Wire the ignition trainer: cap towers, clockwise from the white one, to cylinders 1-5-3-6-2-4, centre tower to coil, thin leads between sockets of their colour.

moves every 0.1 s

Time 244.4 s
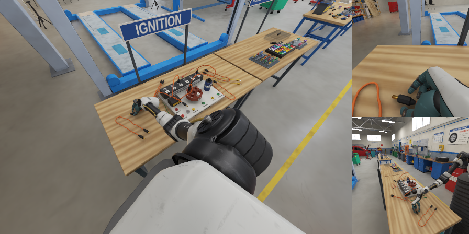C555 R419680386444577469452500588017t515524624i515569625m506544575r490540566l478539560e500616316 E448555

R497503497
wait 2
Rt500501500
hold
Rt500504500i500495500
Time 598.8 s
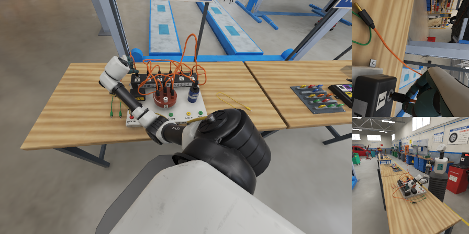C557 R446612400547564560422500562002t515534625i516559627m506544574r490540566l479539560e490614305 E448555

Rt504528487i506470485
Rm500500497r500500497
Ri504471485m500500497r500500497l501500498
Rm500500497l501501498
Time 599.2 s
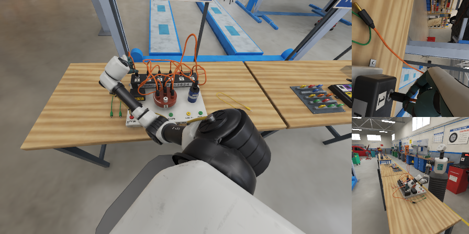C557 R446612400547564560422500562000t515537624i516557626m506544570r491540562l479540557e490614305 E448555

R500499498t503529487i506469484m500500497r500500497l501500498
R501501498t504531485i507467482m500500497r499500497l500500498
R501502497i507466482m500500497l500500498
R501505497m500500497r500501497l500500498
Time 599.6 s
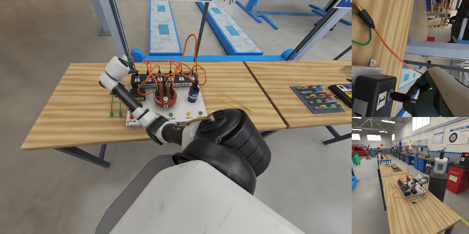C557 R446612400547564561422499562000t515537624i516557626m507544566r490540559l479540554e490615305 E448555

R501507497
R502510497t504532485i507465481m500501497l500501498
R502512497
R502515497r499501499
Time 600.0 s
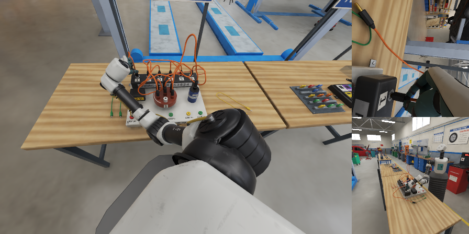C557 R446613400547563561422498562000t514538624i516557626m507545564r491541557l479541552e490615305 E448555

R502517497
R502519497
R502521497r500502499l500501499
hold
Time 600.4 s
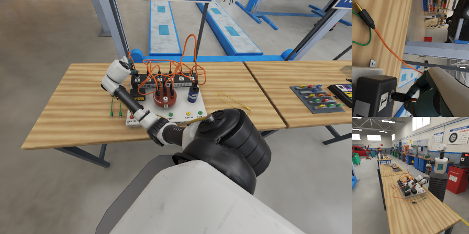C557 R446613401546563563422496562000t513539623i516558626m507545563r490542556l478541551e491616305 E448555

hold
R502520497495500498500
R503520497493500497500
R504521497491500496500
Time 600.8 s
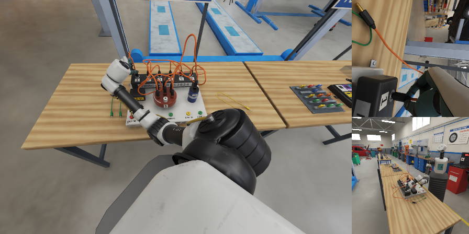C557 R446614401546564562421498562000t513539623i515559627m507545563r490543556l478542551e491616305 E448555

R504522497
R503523496
hold
hold
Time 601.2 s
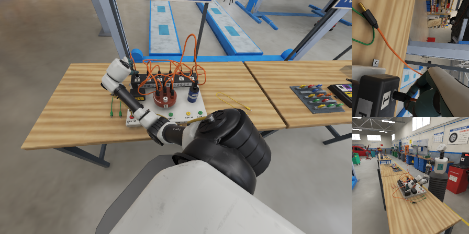C557 R446614401547564561421500562000t514539623i515559627m507545563r490543556l478542551e491615306 E448555

R501509497
R500499499t504521491i505473488m500500502r500499502l500499501
R500497499t502501498i502493496m500499504r500498506l501498505
Rt500488501i499509499m500497508r500499506l501499506
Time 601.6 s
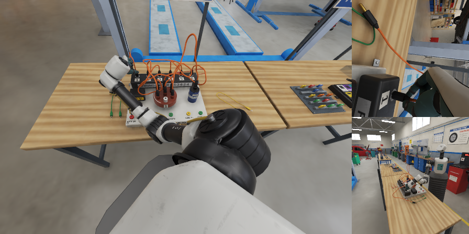C558 R447614400548566558421503562000t516536624i516558626m507544566r490541559l478540553e490614306 E448555

Rt499487500i499512499m500499509r500498508l501498507
Rt499486501i499513500
Rt500494500i500507500
Ri500501500m500500502l500500501
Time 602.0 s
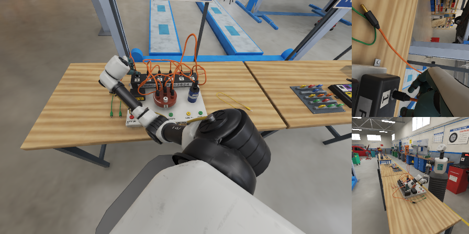C557 R447614399548566558421504562019t515523624i515571625m507544573r490540565l479539559e490614306 E448555

Rr500500501
Rt500501500
R497494495i500499500
R493487490
R489481482
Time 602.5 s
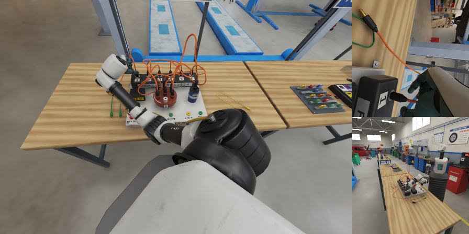C557 R445611397548566558421504562017t515525624i515569625m507543574r490540566l479539559e488614305 E448555

R487478475
R487478470500497500500
R489481466500491500500
R492485462500486500500
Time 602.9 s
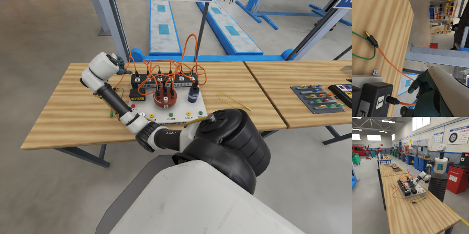C557 R440604386545566561418504557017t515525624i515569625m507543574r490540566l479539559e482613297 E448555

R495487459500483500500
R498489458500483499500
R499491460499484499500
R500494472499489500500
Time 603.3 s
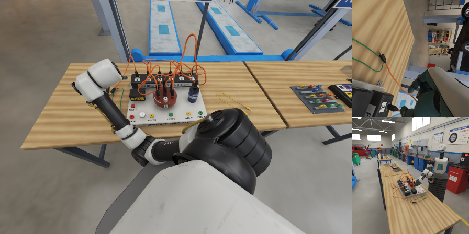C557 R438599368527566570406504533017t515525624i515569625m507543574r490540566l479539559e480617283 E448555

R500497488500495500500
hold
hold
hold
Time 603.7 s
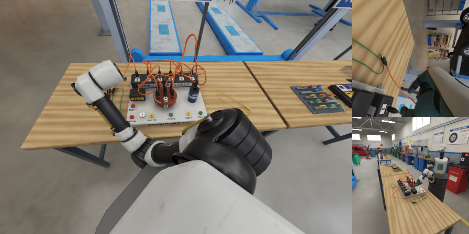C557 R438599367526566571405504531017t515525624i515569625m507543574r490540566l479539559e480617280 E448555

R500498498
hold
R495500497497499501500
R487504494492497502500
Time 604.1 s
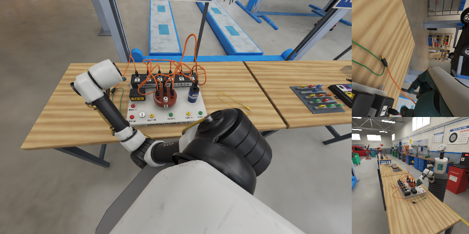C557 R436600366524568569404504529017t515525624i515569625m507543574r490540566l479539559e479617281 E448555

R477508492486495502500
R468511489482494503500
R461514487478493504500
R457517486475492504500
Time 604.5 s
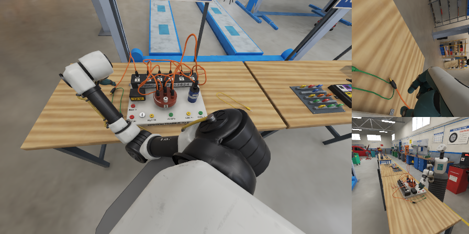C557 R421606361516586549402507519017t515525624i515569625m507543574r490540566l479539559e475612287 E448555

R454518485473491505500
R453519485472491505500
R454519486473491505500
R458517487475492505500
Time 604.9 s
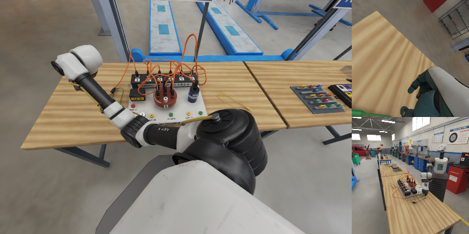C557 R402616354507599513400506503017t515525624i515569625m507543574r490540566l479539559e471603298 E448555

R465514489479493505500
R473511490485495504500
R482507493491497503500
R491502496496499502500
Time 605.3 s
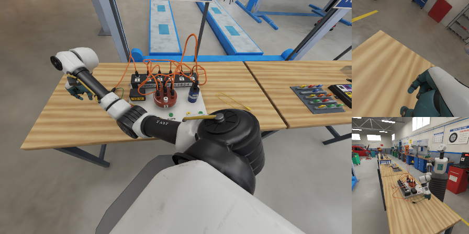C557 R391620350503600493400502496017t515525624i515569625m507543574r490540566l479539559e468596304 E448555

hold
hold
hold
B503500496
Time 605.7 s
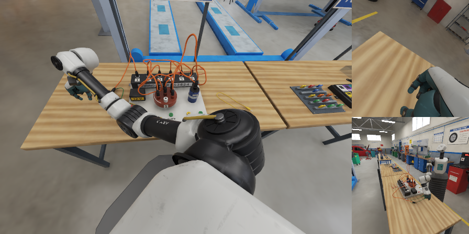C557 R391620350502600493400502496017t515525624i515569625m507543574r490540566l479539559e468596304 E448555

B510500485
B520501470
B529501456
B535500447
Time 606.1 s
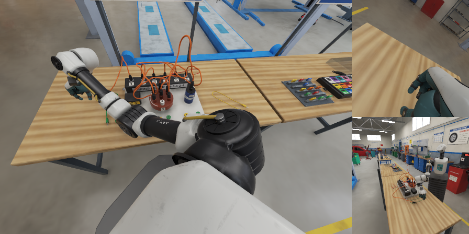C557 R391620351502600493400502496017t515525624i515569625m507543574r490540566l479539559e467596303 E448555

B538500443
B537500445
B531500453
B523500465
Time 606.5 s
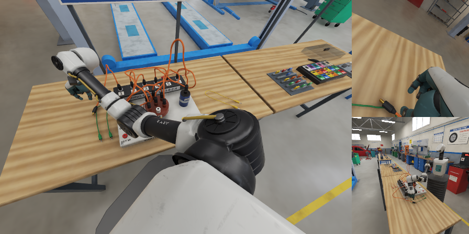C558 R392621350502600493400502496017t515525624i515569625m507543574r490540566l479539559e469596303 E448555

R503496496 B512501481
hold
hold
hold
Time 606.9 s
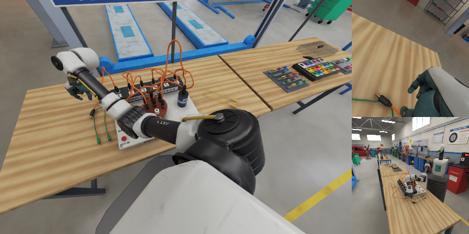C557 R391620350502600493400501496017t515525624i515569625m507543574r490540566l479539559e468597304 E448555

hold
hold
hold
hold
